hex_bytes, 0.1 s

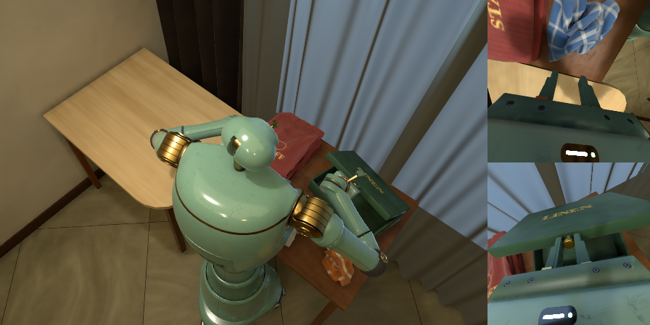R 463 1363 766, 61 68 41, 55 1 -83, 21. L -26 1439 956, 0 100 -1, -61 -1 -79, 39. Base. Camera 1615, 1 84 54, 100 -2 0

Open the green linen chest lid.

8CB7FF8157F38417F1D4C800800800800800800A4C800800800
